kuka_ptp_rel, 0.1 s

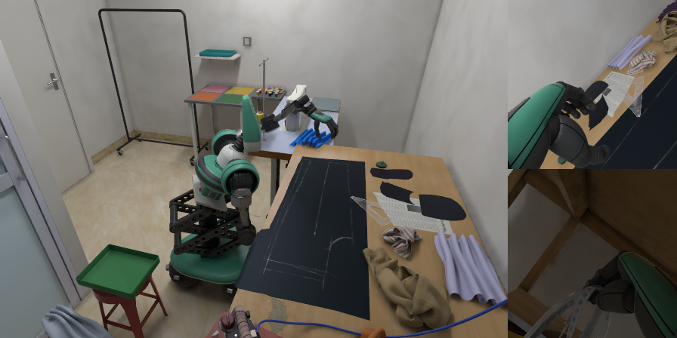R joints 25 14 15 99 -2 -16 17, 683 -424 560, 69 -21 -70, 67 -21 72, 0, tips 13 48 124, 21 52 126, 3 46 125, -12 47 121, -28 49 109. L joints 142 -3 -56 62 78 -74 19, 595 -198 1068, 21 -27 -94, -59 73 -34, 57, tips 15 -10 124, 21 -82 126, 4 -83 125, -13 -83 121, -28 -85 109. Torso joints 17. Base. Camera -83 -1517 1731, 19 84 -51, 97 -23 -1

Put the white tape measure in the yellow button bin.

R: PTP_REL {A1 0.39, A2 0.89, A3 -0.57, A4 -0.35, A5 1.31, A6 -2.40, A7 -0.28}
L: PTP_REL {A1 -0.02, A2 0.04, A3 0.00, A4 0.08, A5 0.00, A6 -0.01, A7 0.04}
L: GRIP(56.8)
